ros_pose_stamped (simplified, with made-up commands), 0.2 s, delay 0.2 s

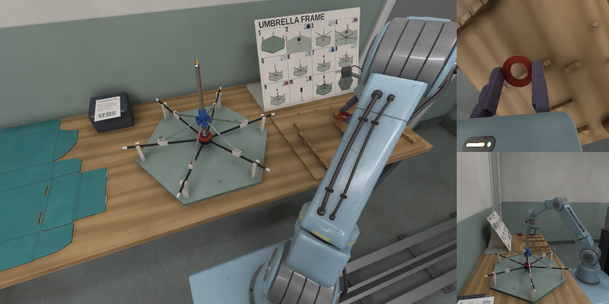R 418 -363 839, 19 46 -87, 93 -36 1, 39. Base. Camera 14 159 1267, 63 -22 -75, -33 -95 0
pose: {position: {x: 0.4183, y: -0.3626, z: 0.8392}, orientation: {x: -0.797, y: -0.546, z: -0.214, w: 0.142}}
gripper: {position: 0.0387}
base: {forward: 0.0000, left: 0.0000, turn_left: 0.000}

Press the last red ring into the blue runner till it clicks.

pose: {position: {x: 0.4369, y: -0.2759, z: 0.8915}, orientation: {x: -0.806, y: -0.533, z: -0.219, w: 0.139}}
gripper: {position: 0.0014}
base: {forward: 0.0000, left: -0.0002, turn_left: 0.000}
